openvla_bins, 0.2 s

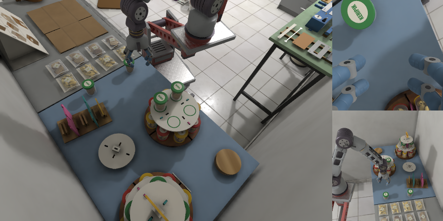R -129 -236 838, -6 51 86, 97 -16 16, 54, tips 19 -35 146, 18 35 146, -18 35 146, -18 -35 146. Base. Camera 1543, 7 -49 -87

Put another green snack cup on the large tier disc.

103 112 151 129 129 131 110 128 128 128 128 128 128 128 128 128 128 128 128 128 128 128
